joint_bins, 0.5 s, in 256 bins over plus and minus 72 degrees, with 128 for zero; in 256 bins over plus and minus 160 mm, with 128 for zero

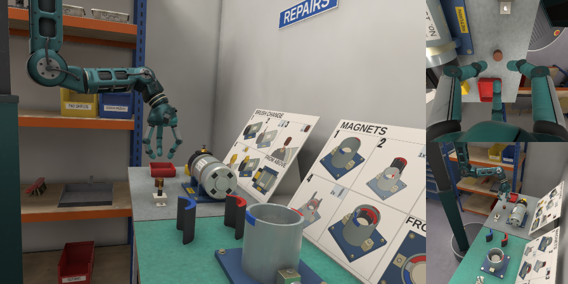R joints 26 -8 105 -30 -70 -129, 327 -178 109, 0 0 -100, -29 96 0, 43, tips 0 -30 152, 26 15 152, -26 15 153. Torso joints 830. Base. Camera -402 -761 296, 87 47 -15, 49 -87 7

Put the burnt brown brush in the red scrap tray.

133 155 120 133 114 114 75 128 128 128 128 128 128 128 128 128 128 128 128 128
